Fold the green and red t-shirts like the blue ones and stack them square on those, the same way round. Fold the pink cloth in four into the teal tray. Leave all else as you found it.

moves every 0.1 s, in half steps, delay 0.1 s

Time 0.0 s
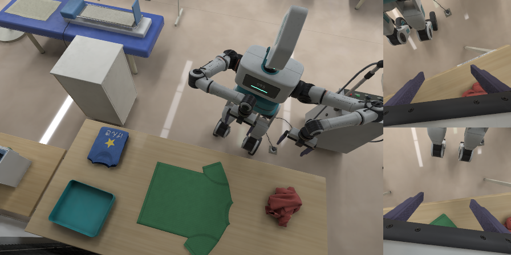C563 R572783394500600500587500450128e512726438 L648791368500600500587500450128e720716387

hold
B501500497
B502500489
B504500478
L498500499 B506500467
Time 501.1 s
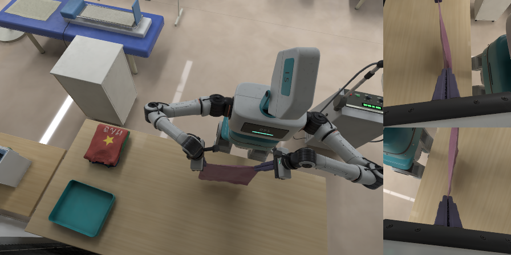C563 R522757331524597505493506400002e462721381 L585757327454588509506493600002e689715309

hold
hold
hold
hold
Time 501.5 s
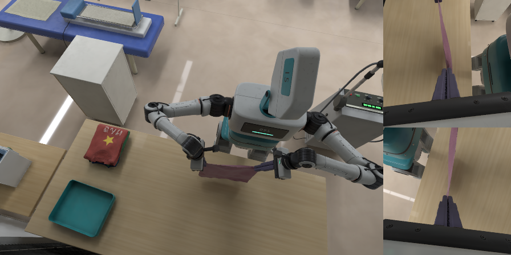C563 R522757331524597505493506400002e462721381 L585757327454588509506493600002e689715309

hold
hold
hold
hold
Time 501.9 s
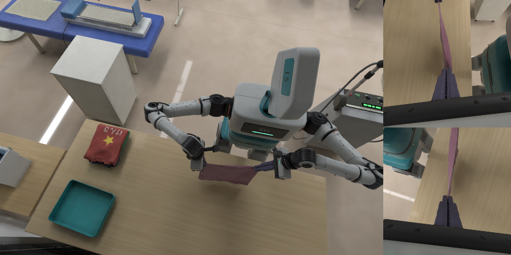C563 R522757331524597505493506400002e462721381 L585757327454588509506493600002e689715309

hold
hold
hold
hold
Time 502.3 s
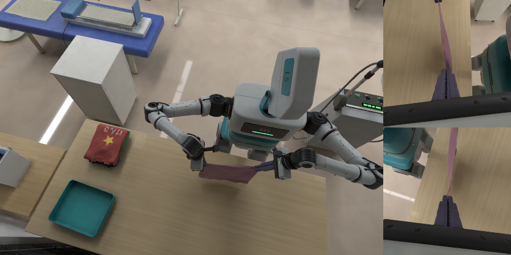C563 R522757331524597505493506400002e462721381 L585757327454588509506493600002e689715309

hold
hold
hold
hold
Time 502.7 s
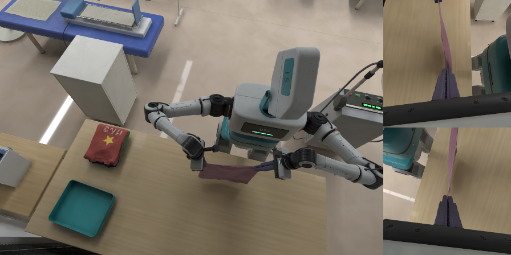C563 R522757331524597505493506400002e462721381 L585757327454588509506493600002e689715309

hold
hold
hold
hold
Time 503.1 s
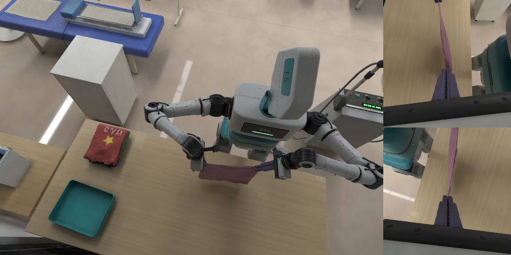C563 R522757331524597505493506400002e462721381 L585757327454588509506493600002e689715309

hold
hold
hold
hold
R499506497 L499506497
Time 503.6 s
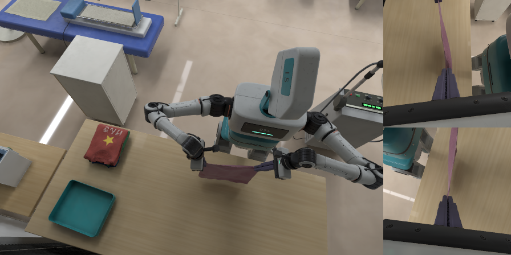C563 R522757331524597505493506400002e462721381 L585757327454588509506493600002e689715309

R499512491 L499512491
R500514483 L500514483
R499514474 L499514474
R498512465498500499500 L497512463498500499500
